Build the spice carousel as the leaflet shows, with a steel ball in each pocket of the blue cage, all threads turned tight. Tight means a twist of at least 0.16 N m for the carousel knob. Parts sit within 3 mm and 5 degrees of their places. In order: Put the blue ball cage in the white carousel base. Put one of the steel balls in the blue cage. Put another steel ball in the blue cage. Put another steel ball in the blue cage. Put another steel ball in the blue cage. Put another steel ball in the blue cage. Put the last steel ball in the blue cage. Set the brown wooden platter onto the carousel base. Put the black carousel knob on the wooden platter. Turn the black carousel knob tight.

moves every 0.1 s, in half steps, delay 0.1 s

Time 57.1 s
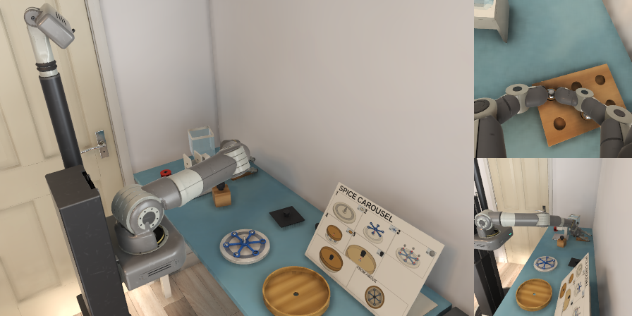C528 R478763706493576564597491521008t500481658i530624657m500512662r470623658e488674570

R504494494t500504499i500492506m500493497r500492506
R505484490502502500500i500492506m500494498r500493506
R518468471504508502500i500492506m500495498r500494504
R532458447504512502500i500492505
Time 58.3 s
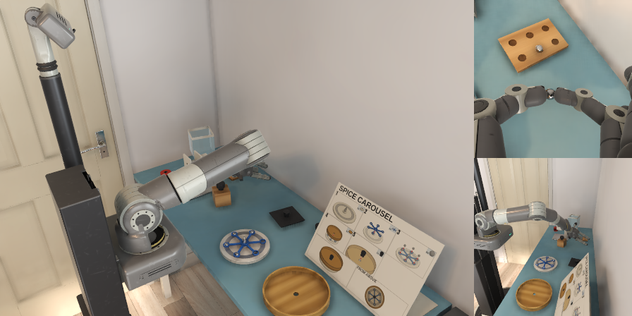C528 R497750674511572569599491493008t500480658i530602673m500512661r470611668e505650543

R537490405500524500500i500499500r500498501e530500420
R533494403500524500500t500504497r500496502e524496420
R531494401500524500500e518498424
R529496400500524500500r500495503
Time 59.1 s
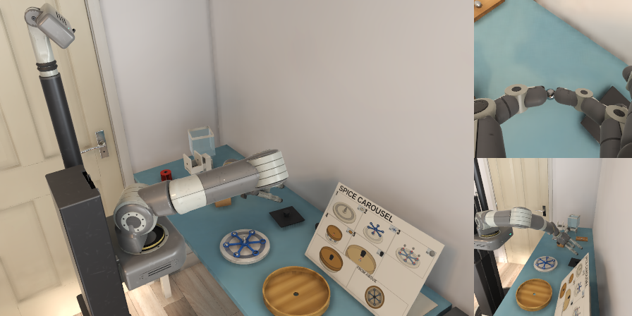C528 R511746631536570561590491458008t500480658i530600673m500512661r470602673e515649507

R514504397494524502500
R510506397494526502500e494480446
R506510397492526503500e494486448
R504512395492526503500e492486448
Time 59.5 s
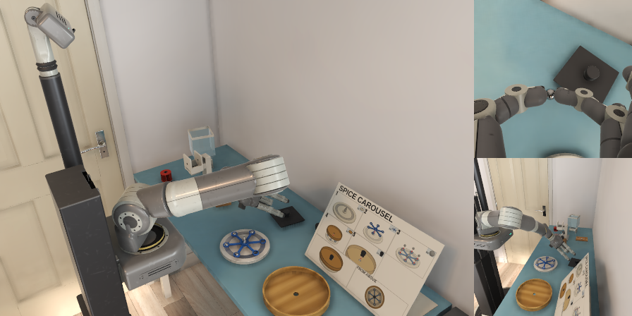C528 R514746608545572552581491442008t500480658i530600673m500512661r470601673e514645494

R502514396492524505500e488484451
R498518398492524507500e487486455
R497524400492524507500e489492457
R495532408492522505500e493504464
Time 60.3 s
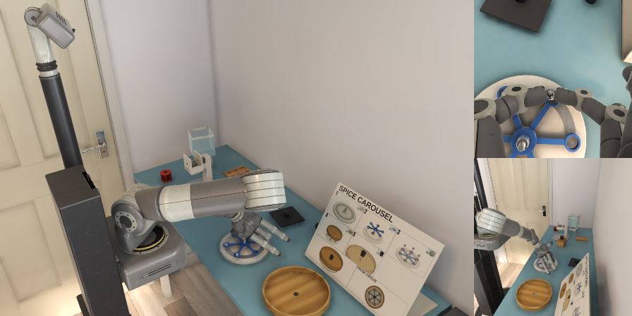C528 R513756569553579531560490421008t500480658i530600673m500512661r470600674e511645475

Rt500503498i500505497r500505497e502504502
Ri500507496r500507496
Ri500507496r500507496
R500502500t500502499i500503499m500497499r500503498
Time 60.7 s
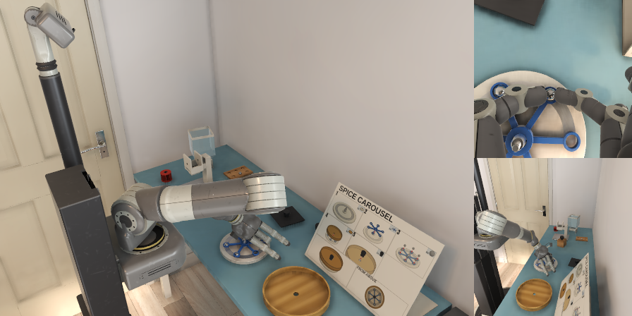C528 R513758568554579530560490420008t500480658i530604671m500512661r470604671e512646475

R498506500t500501500i500498501m500499500r500498501
R498508498t500499500i500495503m500501500r500495503
Rt500497500m500503500
R500498500t500496500m500504500
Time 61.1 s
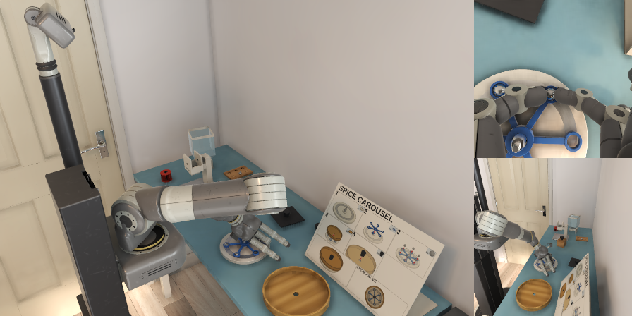C528 R513759568553579530560490420008t500480658i530605671m500512661r470605671e512647475

R500488506t500495500i500501500m500506500r500501500
R499478518500498500500t500489501i500511493m500513499r500511493
R499470542502494496500t500492500i500515490r500516490
R501468568506490494500t500496499i500516489r500515489e507494540
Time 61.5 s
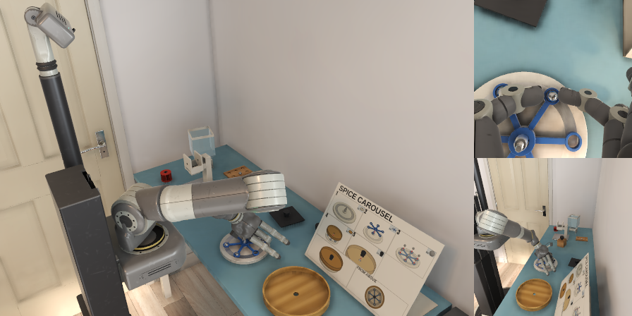C528 R513757569553579530560490421020t500475658i530606671m500518661r470606671e512645476

R501472590506488494500i500512491r500511491e512506553
R499480600506488494500t500501500i500507494r500507494e515512567
R498488602506486496500i500503497e511516571
R496490603506486496500i500504496r500503498e511520565
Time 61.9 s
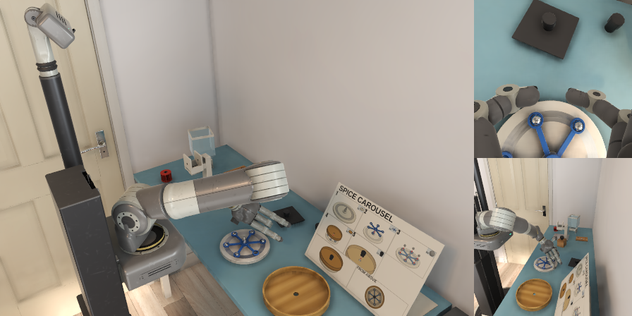C528 R513751588554575537566489425033t500471657i530622660m500527660r470622659e514645489

R495492601506486496500i500503497e507522566
R492496603506486496500e505522568
R490498603506486498500i500503497e501522568
R490500603504486498500i500503497e499522568
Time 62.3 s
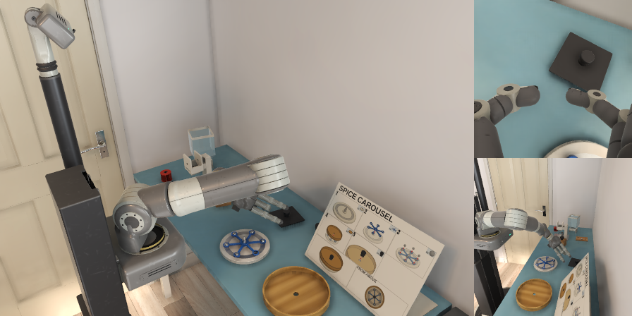C528 R511749611552572545573490432032t500471658i530620661m500527660r470625657e515649504

R489502601504486500500i500503497e497524564
R487502601504486500500e493522565
R485504601502486500500i500503497e489520567
R483504601502486500500i500503497e485520569
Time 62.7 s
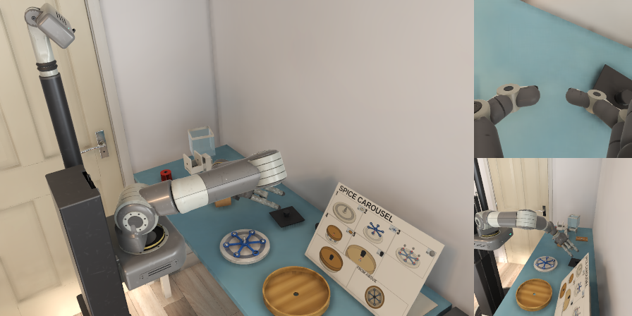C528 R509749634548571552579490440032t500471658i530618663m500527660r470625657e514654520

R483504601502486500500e483522567
R481506600500486500500e481524566
R479508600500486502500i500506495e475524570
R477508602498486502500e471524570
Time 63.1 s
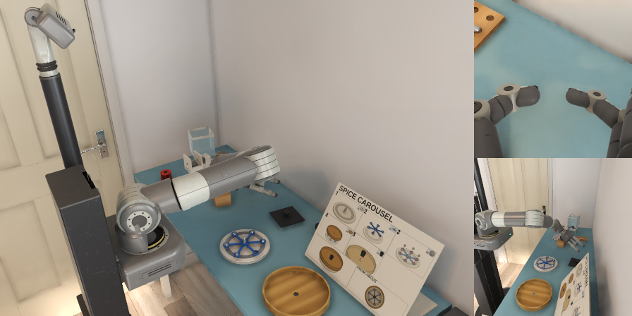C528 R505751656543571556585490448032t500471658i530615665m500527660r470625657e510658536

R477508600498486502500e467526571
R475510600498488502500i500505496e461524571
R473512598498488502500i500505496e455526573
R473514596496486502500i500505496e451528572
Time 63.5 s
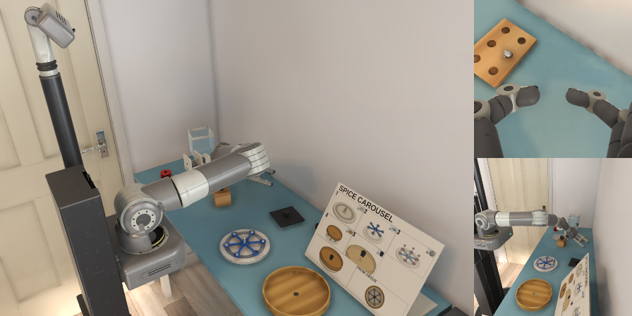C528 R500753679536573559590491457032t500471658i530619662m500527660r470625657e503663552

R475514590496488502500i500504496e447530570
R478514578496490502500e448532562
R484514553496494502500e463530541
R492512529498496500500e478520522
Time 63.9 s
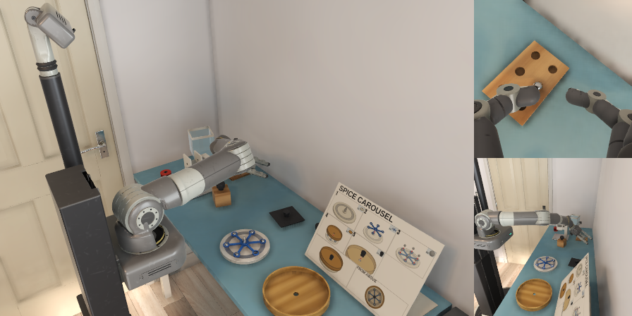C528 R493756699529576559593491465032t500471658i530623658m500527660r470625657e491670567

R499508510500498500500e491508509
R500502502
hold
hold
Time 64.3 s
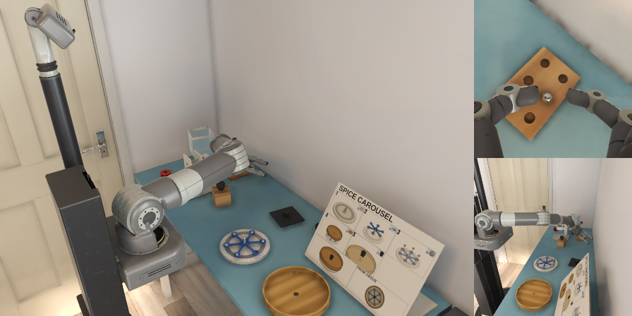C528 R492758703528577558594491467032t500471658i530624657m500527660r470625657e488672570

hold
R500502500t500501500m500499500
R498510498t500505500m500495500
R496518498
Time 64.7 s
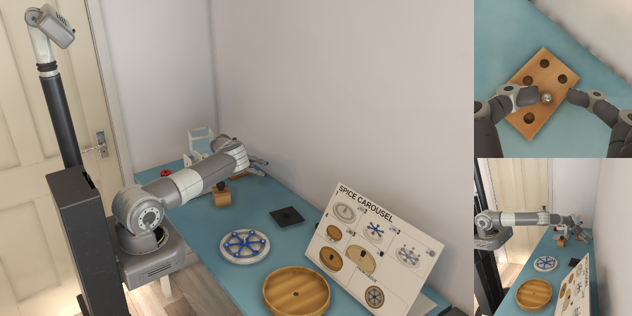C528 R492758703528576558594491467032t500472658i530624657m500526660r470625657e488672570

R496522498m500495500
R498520498t500503500m500495500
R500514498t500503500m500495500
R500510500t500503500m500495500
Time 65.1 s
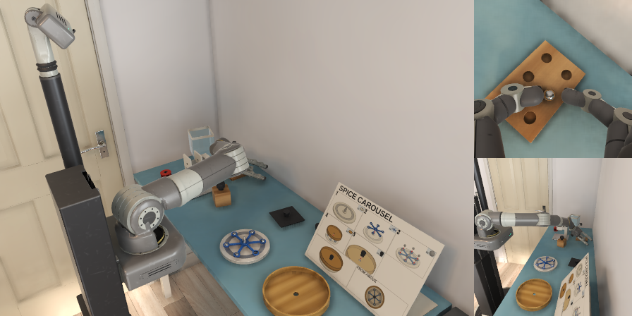C528 R491763702528576558594491467021t500476658i530624657m500520660r470625657e487674571

Rt500503500m500495500
Rt500503500m500495500
Rt500504500m500495500
Rt500504500m500495500
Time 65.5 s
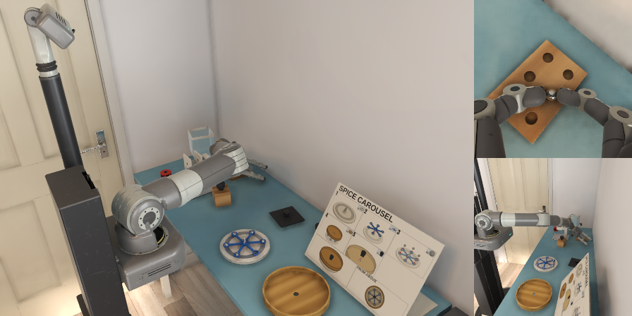C528 R491763703527576559594492467012t500479658i530624657m500514660r470625657e487675571

Rt500504500m500495500
Rt500499500m500499499
Rt500501499i500498502m500496497r500499501
R502504498t500502499i500493506m500494496r500494505
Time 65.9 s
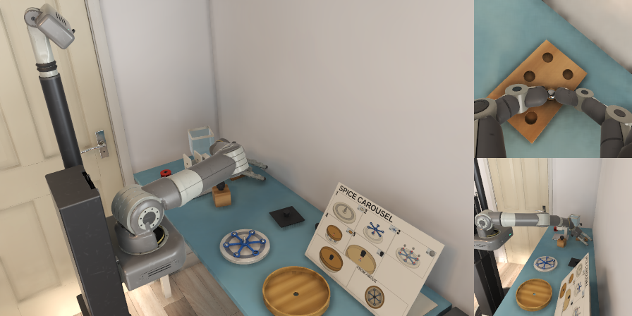C528 R491763702527576558594492467009t500481658i530624657m500512661r470625657e487675571

R502492496m500495497r500491507
R503476490500502498500t500503499i500492506r500491507
R509456465504508498500i500492506r500492506
R514446439504514498500i500492506m500497499r500492505e543454455
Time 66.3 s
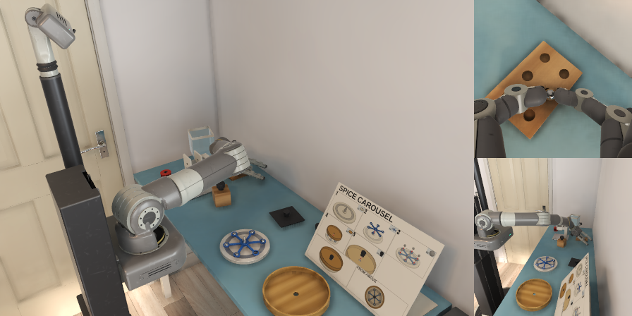C528 R492759701529576558593491465008t500480658i530617663m500512660r470616664e488673570

R518450416504520498500i500493505r500494504
R521462404506526498500
R521472398504528498500m500496498e536454445
R520480394502528498500i500498501m500495498r500498501e530462450
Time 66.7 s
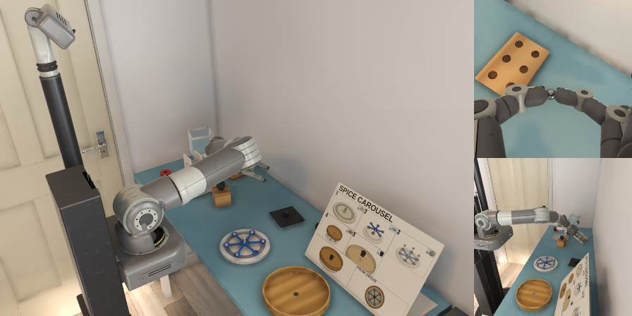C528 R496750682540573556586491450008t500480658i530609669m500512661r470609669e497661559

R520486392502528498500t500504498i500497502m500494497r500497502e525464454
R518490392502528496500i500495503r500495503e519466458
R516492393500530496500i500495503r500495503e515466461
R516494393500530498500i500496502r500495503e510468467
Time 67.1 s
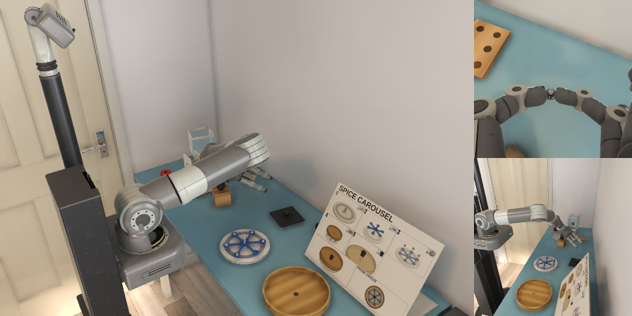C528 R500746658552570548574491433008t500480658i530605671m500512661r470606671e504653547

R514498393498530500500i500496502r500496502e508466467
R512498393498530500500e504466472
R512500391498530498500e502466474
R512502391496530500500e500468476
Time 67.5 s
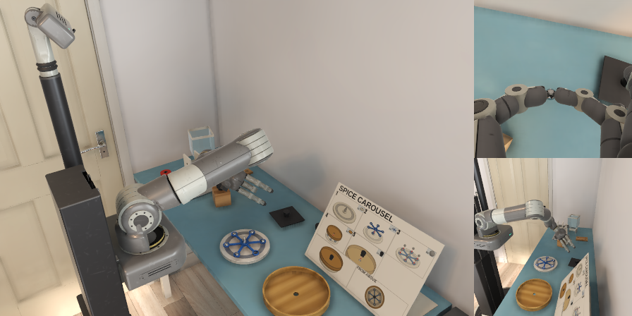C528 R503745634561570537558492419008t500480658i530601673m500512661r470601673e506646539

R510504391496530500500e500468476
R508504391496532500500e498468478
R506506391496532502500e496470478
R506508393496530504500e498470472
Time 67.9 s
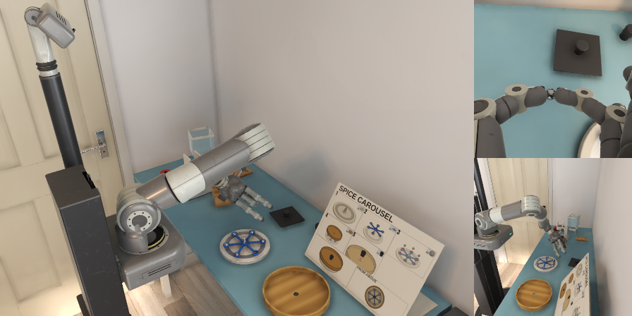C528 R505746610567571521539491408008t500480658i530601673m500512661r470601673e507639533

R504510391496530504500e498472472
R502510390496532504500e498476472
R500512392496532506500e500478470
R500514394496530506500e501480466
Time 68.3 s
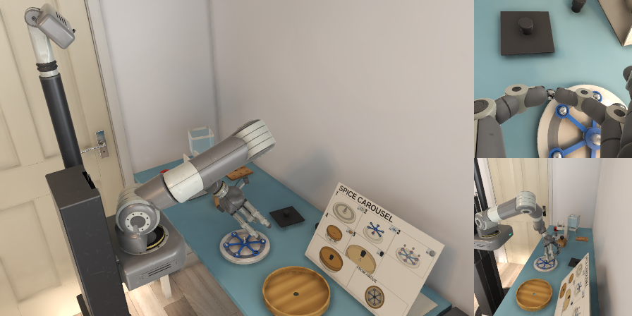C528 R506748586567574505518491402008t500480658i530601673m500512661r470601673e506633526

R500516392496530506500e503484460
R498520394497530508500e505490456
R497524400499528510500e507496453
R496526414499524508500e509502459
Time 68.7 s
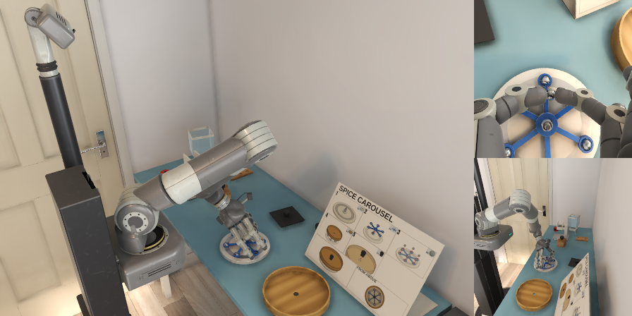C528 R506752563563577490497490401008t500480658i530601673m500512661r470601673e507630516

R498526442498518506500e510512471
R498522468498510504500i500501499m500495497r500501499
R499512488t500503499i500502499m500496498r500503499
Ri500505497r500505497
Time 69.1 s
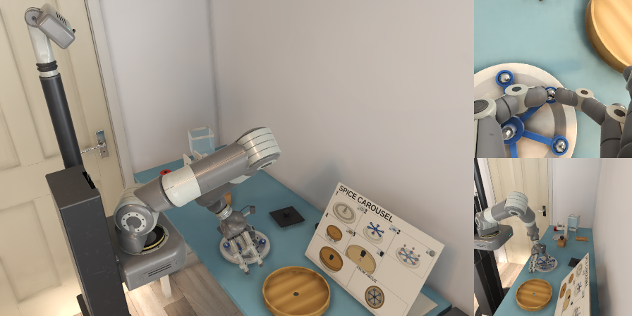C528 R505758551558580483486490402008t500480658i530601673m500512661r470601673e509632509

R500500500i500506497r500506497
Ri500506497r500505497
R500502500t500502499i500503498m500497499r500503498
R500506500t500501500i500498501m500499500r500499501
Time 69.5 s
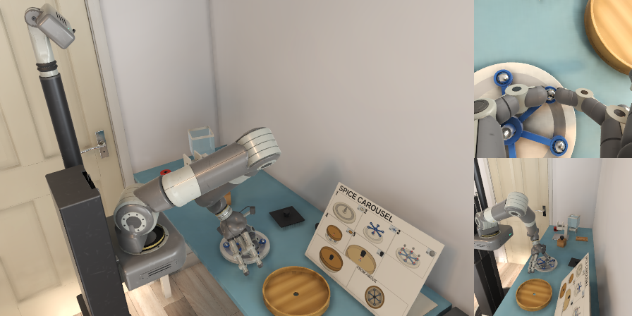C528 R505758551558580483486489402008t500480658i530608670m500512661r470607670e509632509

R498508500t500499500i500496502m500501500r500497502
Rt500497500m500502500
R500500500t500496500m500504500
R504494500t500495500m500505500
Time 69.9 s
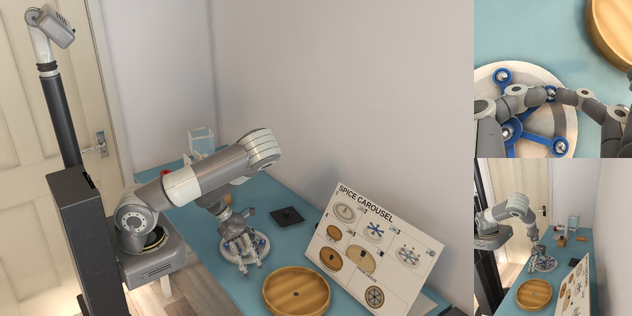C528 R505759551558580483486489402010t500479658i530605671m500513661r470605671e510633510

R508488499t500491500i500509494m500511499r500509494
R512480499500496500500t500493499i500514491r500514490
R516474499500494500500t500498499i500516489r500515489e494480468
R516476497500496500500i500512491r500512491
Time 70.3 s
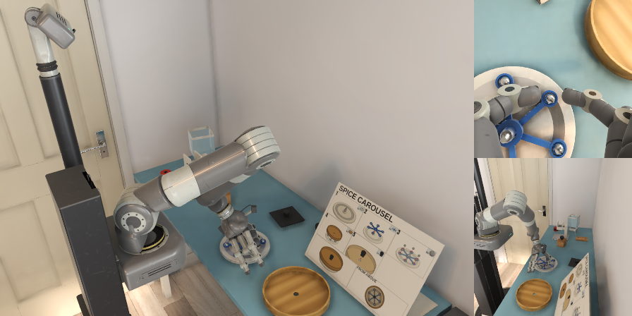C528 R507756551558580484488489401028t500472658i530614665m500523660r470614665e509631508

R512486497500498500500i500507494r500507494
R506494500500498500500r500504497
Ri500502498r500501499
Rr500504496
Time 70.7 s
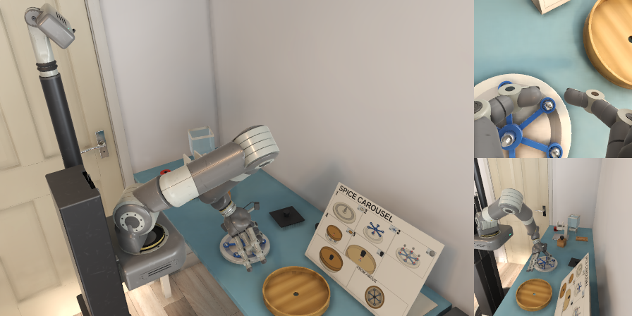C528 R509753551558580485490489401028t500473657i530623658m500524660r470622660e508628503

Ri500501499r500503497
R500498500
R508492499500498498500r500504497
R520486497500494496500
R543486489498486494500r500502498e499494456
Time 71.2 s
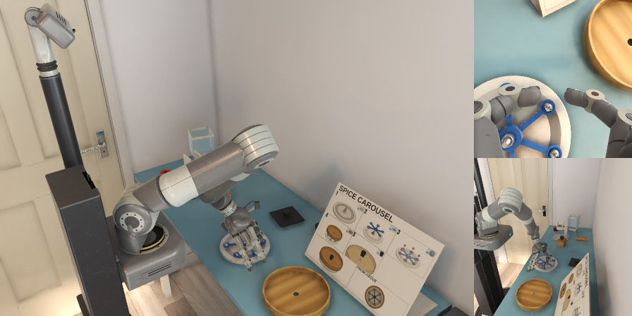C528 R510752551559579486491489401028t500473657i530624657m500524660r470624658e507627503

R564490477497478492500e499502426
R573498455498472494500e492506392
R570504437498470496500e480504369
R553508426498472500500e468500370
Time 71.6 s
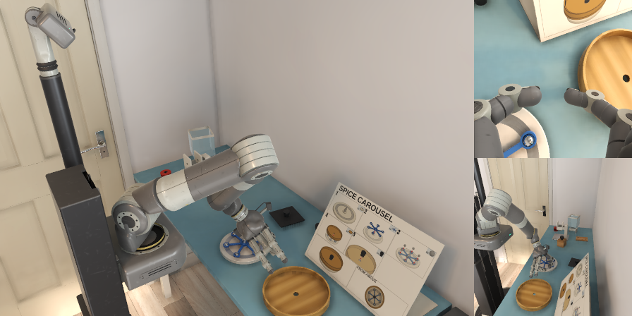C528 R524750544564576495508487401028t500473657i530624657m500524660r470625657e506627487

R533512427498476502500e462496387
R516514445498484504500e468498422
R506512467498492504500
R503508486500496502500
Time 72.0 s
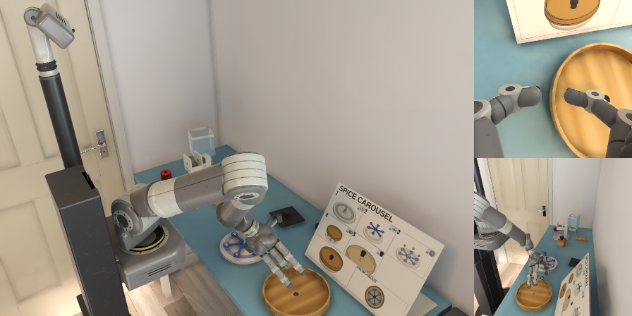C528 R531753531563578503523485404028t500473657i530624657m500525660r470625657e500626464

hold
hold
hold
R500516502t500504500m500496500
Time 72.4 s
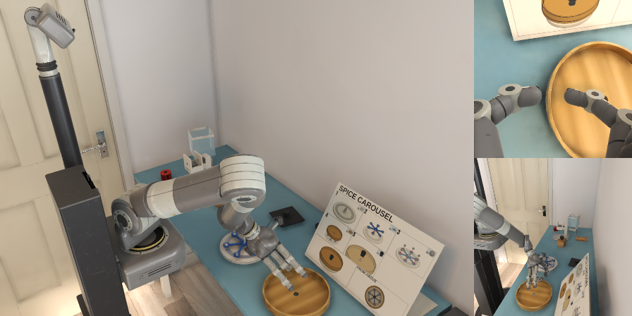C528 R531754530562578504524485404028t500473657i530624657m500525660r470625657e498626462

R498530502t500505500m500495500
R498532500m500495500
R498530500t500503500m500495500
R498522500t500503500m500495500
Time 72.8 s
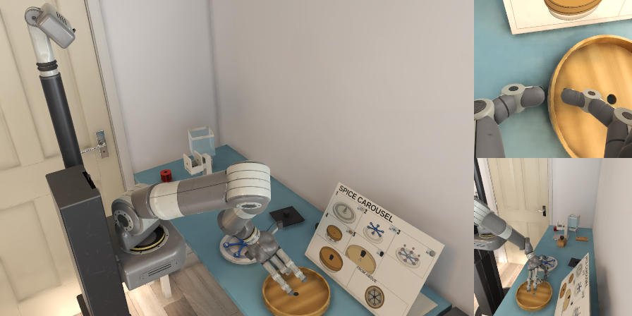C528 R531759530562578504524485404019t500477657i530624657m500520660r470625657e501632462

R500516500m500495500e508522497
Rt500503500m500495500
Rt500504500m500495500
Rt500504500m500495500
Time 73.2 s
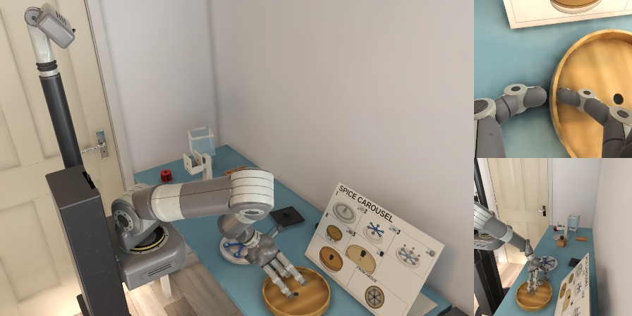C528 R531762530563578504524485404011t500480658i530624657m500514660r470625657e503636462

Rt500504500m500495500
Rt500504500m500499500
Rt500504500m500501500
Rt500505500
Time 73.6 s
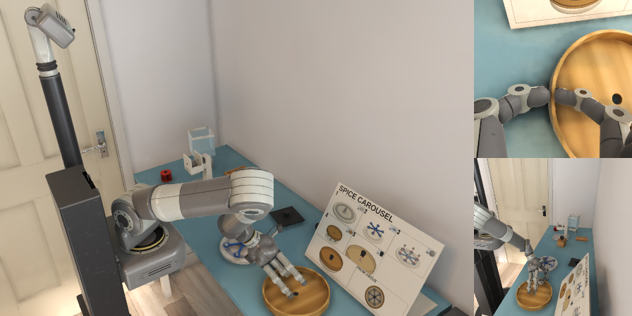C528 R531762530562578504524485404003t500484658i530624657m500511660r470625657e503636462

Rt500505500
Rt500502498i500499501m500494497r500499501
Rt500506494i500495505m500484491r500494505
Rt500511491i500493506m500477485r500493506
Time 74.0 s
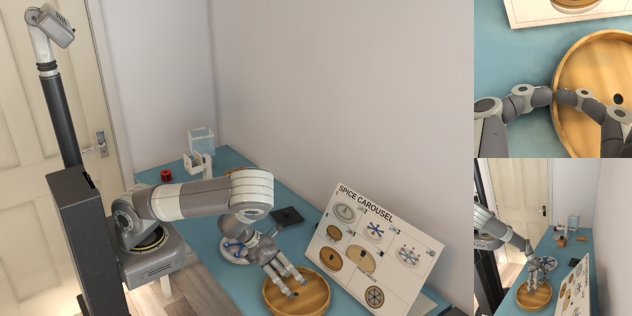C528 R531762530562578504524485404000t500487658i530624657m500511660r470624657e503636462

Rt500513491i500493506m500477485r500493506
Rt500515491i500492506m500477485r500492506
Ri500492506r500492506
Ri500492506r500492506
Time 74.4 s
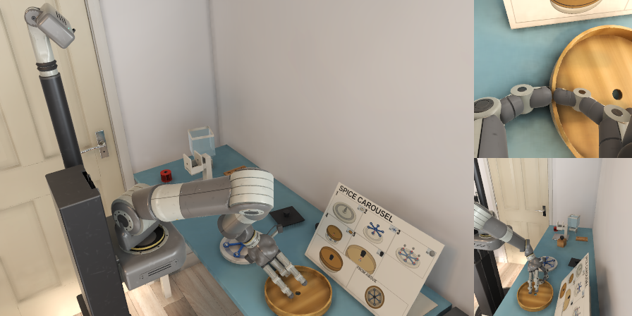C528 R531762530562578504524486404000t500487657i530616664m500509660r470615665e503636462

Ri500492505m500477484r500492505
Ri500492505r500492505
Ri500493504r500492505
Ri500493504r500492505
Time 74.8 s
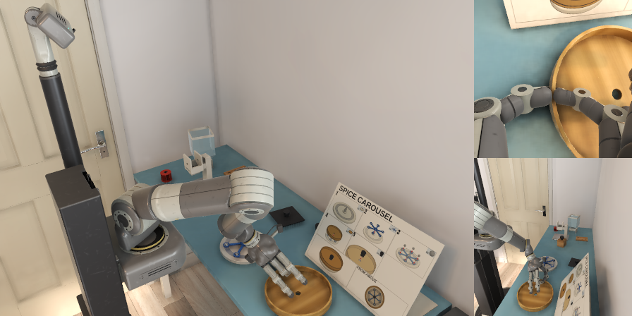C528 R531762530562578504524485404000t500487658i530606671m500509660r470611667e503636462

Ri500509494r500507495
Ri500514491r500513489
Rr500513489
Ri500512491r500513489
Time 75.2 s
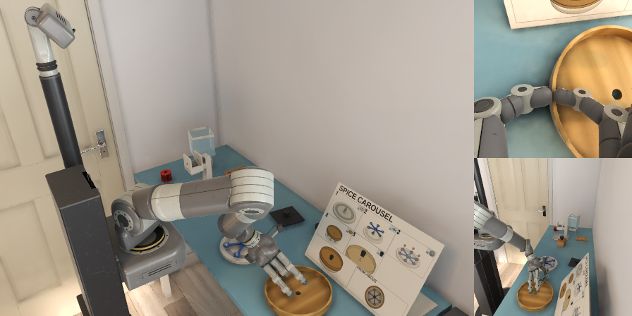C528 R531762530562578504524485404000t500487658i530613666m500509660r470618662e503636462

Rr500503498
Ri500505495
Ri500504496
hold
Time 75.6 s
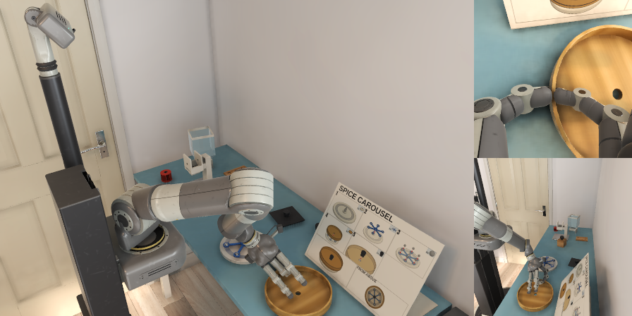C528 R531762530562578504524486404000t500487658i530621660m500509660r470624658e503636462

hold
hold
R496490506
R489478519498498500500
R479468542496498502500
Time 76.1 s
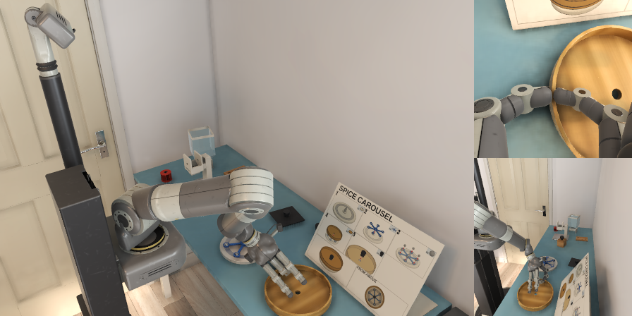C528 R530761531562578504524486404000t500487658i530620661m500509660r470622659e503635462

R467464565496496506500e509468562
R458466579496494506500e511472571
R452470582496494506500e512476579
R448472582496492504500e510480581
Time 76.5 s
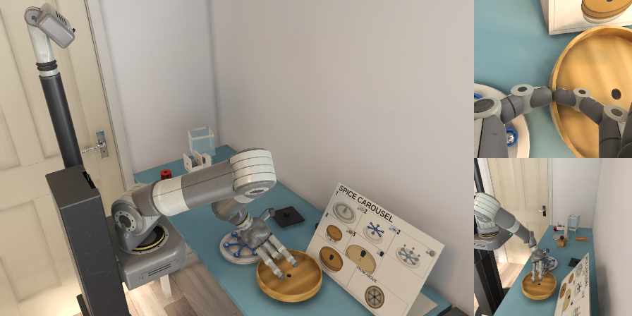C528 R522754545559581505528486405000t500487658i530620661m500509660r470622659e504629473

R446474582498490504500e506482582
R442476580498488502500e504486582
R437478577498486500500e502490584
R433482573500486500500e498492584
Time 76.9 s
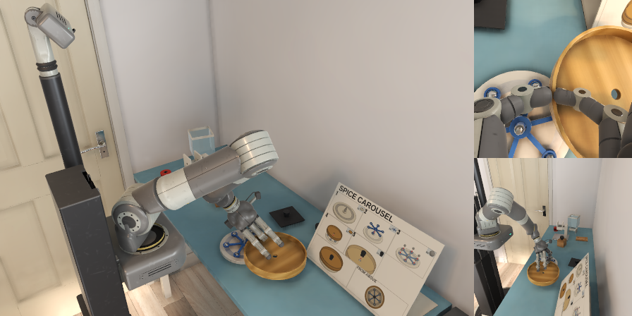C528 R510749563556582509536486408000t500487658i530620661m500509660r470622659e506625491

R433482573500486498500e494494587
R431484571500486498500e493498589
R429488567502484496500e489500589
R426494558504482494500e487504589
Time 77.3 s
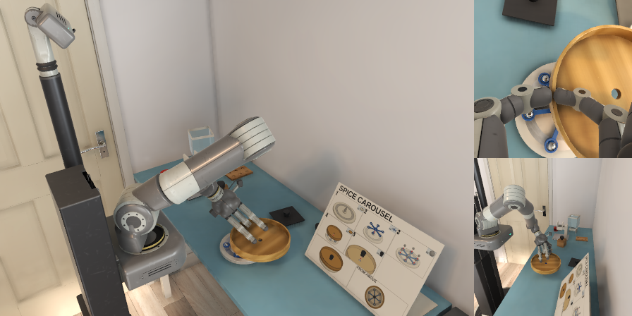C528 R495745580556581516545486412000t500487658i530620661m500509660r470622659e505624510

R427500547504482494500e484510583
R448508532502486494500
R471516516500490496500
R488522505
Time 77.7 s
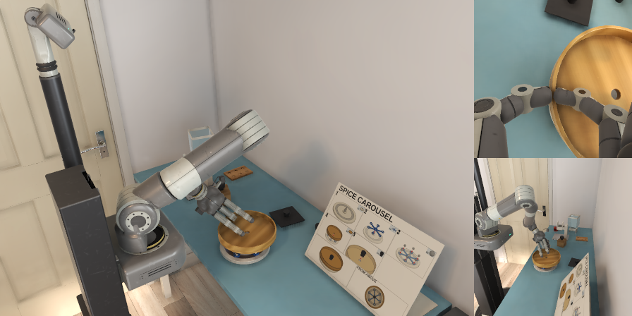C528 R481746589557578525555486417000t500487658i530620661m500509660r470622659e502626527

R498524500
R500514500
R500504500
hold
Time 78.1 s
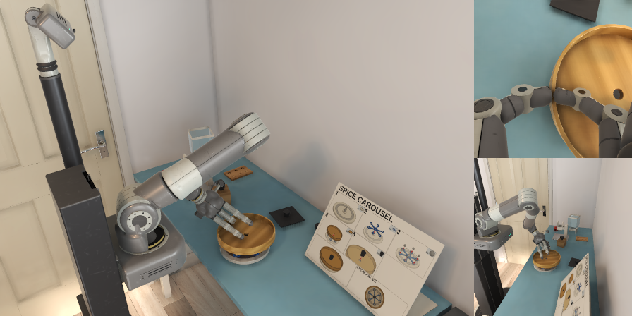C528 R481750589557578525556486418000t500487658i530620661m500509660r470622659e503630531

hold
R493504492e502508506
R485508489
R489506491
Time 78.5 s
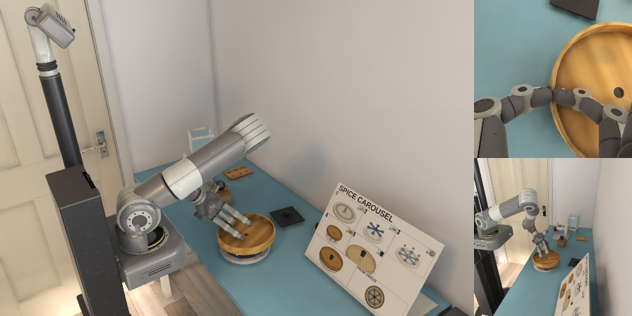C528 R480751588557578525556486418000t500487658i530620661m500509660r470622659e503631532

hold
hold
R500498500
hold
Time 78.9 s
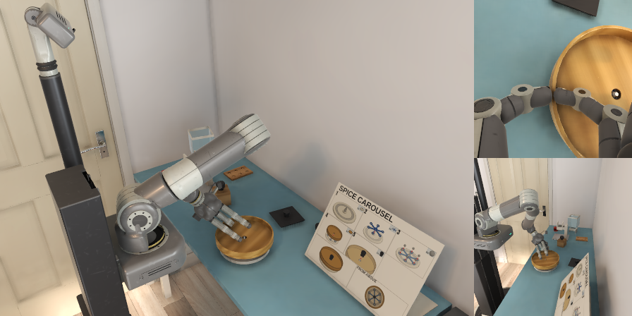C528 R479751588557578525556486418000t500487658i530620661m500509661r470622659e503632533

hold
R500502500496500496500
R500504502492500495500
R498508504
